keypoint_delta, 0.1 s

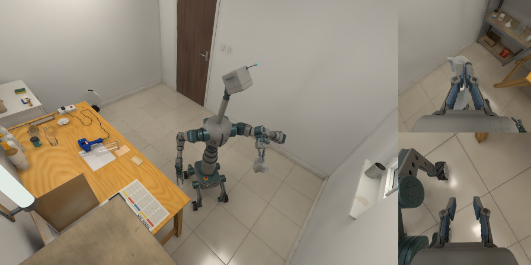R -47 1843 1140, 13 91 -40, -95 0 -30, 38. L 554 1042 872, 8 62 -78, -99 0 -10, 3. Base. Camera 2193, 6 68 73, 100 -9 0

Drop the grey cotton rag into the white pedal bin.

R501500500499500500499499500 L502501500495499500504499501 B447482466
